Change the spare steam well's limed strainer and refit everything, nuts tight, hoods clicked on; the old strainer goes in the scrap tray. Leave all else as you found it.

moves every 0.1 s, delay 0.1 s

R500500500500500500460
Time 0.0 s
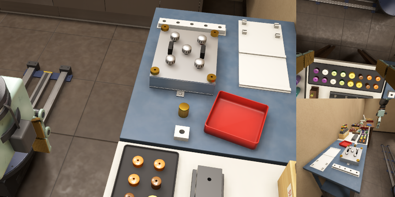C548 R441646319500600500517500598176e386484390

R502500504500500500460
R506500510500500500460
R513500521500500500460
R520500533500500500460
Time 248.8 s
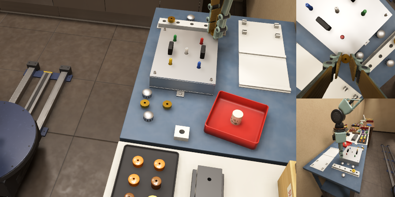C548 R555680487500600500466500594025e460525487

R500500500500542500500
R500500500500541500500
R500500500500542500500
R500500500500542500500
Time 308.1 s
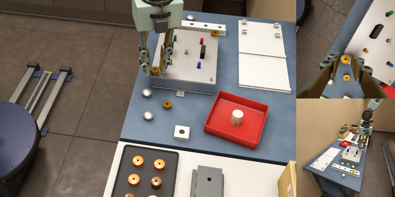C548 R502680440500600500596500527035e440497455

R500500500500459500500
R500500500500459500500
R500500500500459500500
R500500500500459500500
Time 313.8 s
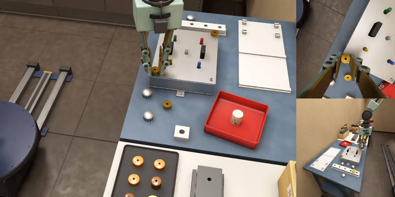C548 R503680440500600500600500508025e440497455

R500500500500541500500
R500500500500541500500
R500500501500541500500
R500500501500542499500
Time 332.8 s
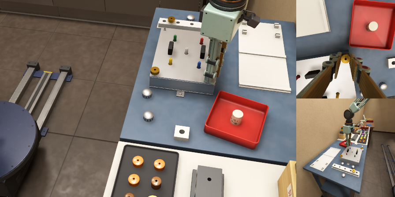C548 R545679432500600500453500412027e454522453

hold
hold
R500500500500517500500
R500500500500534500500
R500500500500542500500
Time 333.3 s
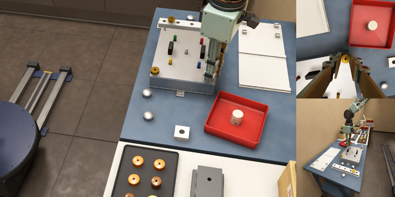C548 R545679432500600500446500416027e455522453

R500500500500542500500
R500500500500542500500
R500500500500542500500
R500500500500542500500
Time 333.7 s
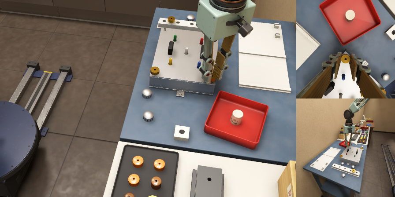C548 R545679432500600500407500462027e455522453

R500500500500542499500
R500500500500542500500
R500500500500541500500
R500500500500541500500
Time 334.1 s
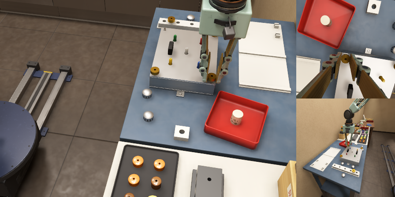C548 R545680432500600500403500522027e455522453

R500500500500542499500
R500500500500542500500
R500500500500542500500
R500500500500542500500
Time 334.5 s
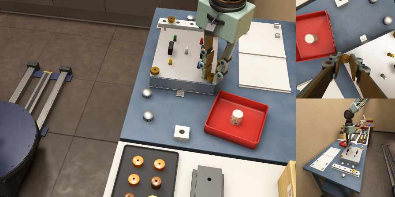C548 R545680432500600500433500574027e455522453

R500500500500542499500
R500500500500541500500
R500500500500541500500
R500500500500542500500
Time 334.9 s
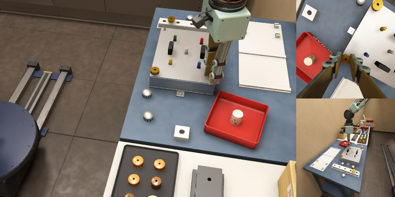C548 R545680432500600500488500599027e455522453

R500500500500542500500
R500500500500542500500
R500500500500542500500
R500500500500542500500
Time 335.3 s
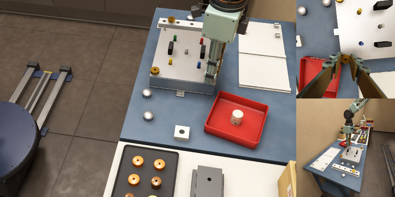C548 R545680432500600500547500588027e455522453

R500500500500542500500
R500500500500542500500
R500500500500542500500
R500500500500542500500
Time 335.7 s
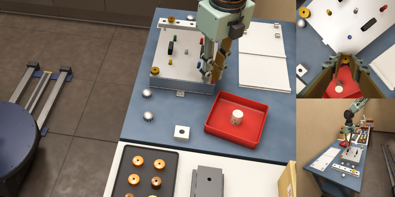C548 R545680432500600500589500545027e455522453

R500500500500541500500
R500500500500542500500
R500500500500542500500
R500500500500542500500
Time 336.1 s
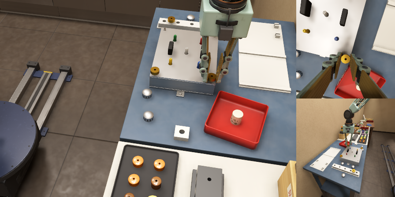C548 R545680432500600500599500486027e455522453

R500500500500541500500
R500500500500541500500
R500500500500542500500
R500500500500542500500
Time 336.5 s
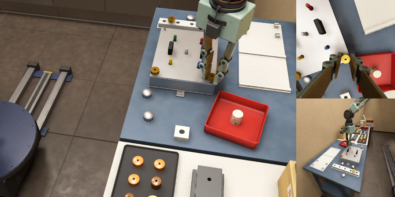C548 R545680432500600500573500432027e455522453

R500500500500542500500
R500500500500542500500
R500500500500536500500
R500500500500520500500
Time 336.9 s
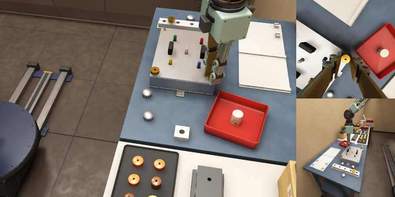C548 R545680432500600500520500402027e455522453

hold
hold
R500500500500500500510
R500500500500501500508
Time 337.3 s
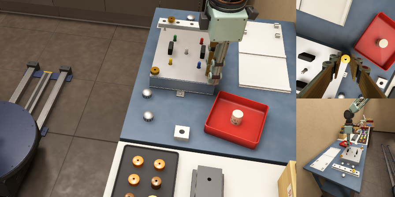C548 R545680432500600500502500400027e455522453

hold
hold
hold
hold
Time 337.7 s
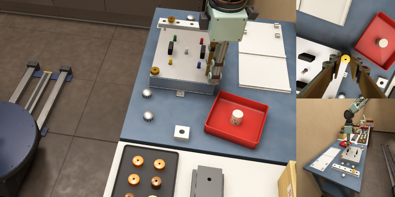C548 R545680432500600500501500400027e455522453

hold
hold
R500500500500498500500
R500500500500486500500
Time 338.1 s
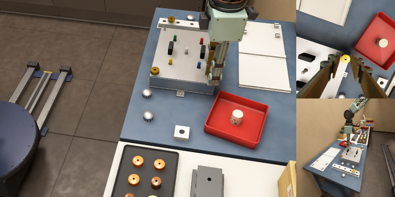C548 R545680432500600500502500400035e455522453

R500500500500470500500
R500500500500461500500
R500500500500458500500
R500500500500458500500
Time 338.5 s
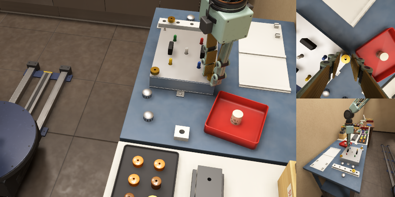C548 R545680432500600500544500410035e455522453

R500500500500458500500
R500500500500458500500
R500500500500458500500
R500500500500458500500
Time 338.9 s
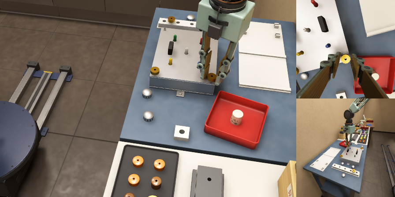C548 R545680432500600500588500452035e455522453

R500500500500459500500
R500500500500459500500
R500500500500458500500
R500500500500458500500
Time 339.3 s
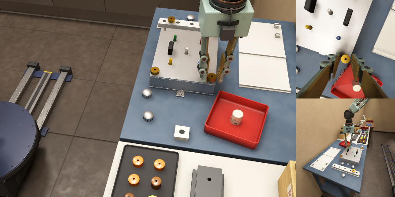C548 R545680432500600500599500511035e455522453

R500500500500458500500
R500500500500458500500
R500500500500459500500
R500500500500459500500
